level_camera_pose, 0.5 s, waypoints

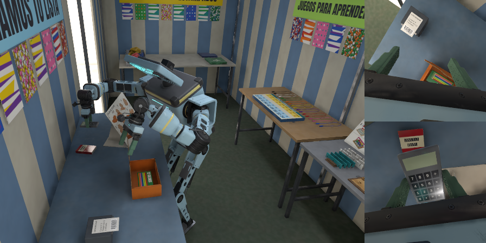R -603 843 1556, 1 100 1, -5 -1 100, 65. L -232 654 990, -34 89 -30, -53 8 84, 98. Base. Camera 1041, 2 46 89, 100 -4 0
R349711639501600501495499600065 L442663497466589470447508584098 B500500500

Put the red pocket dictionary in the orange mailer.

R349711639501600501495500600056 L442663498466589470447508584098 B493465357
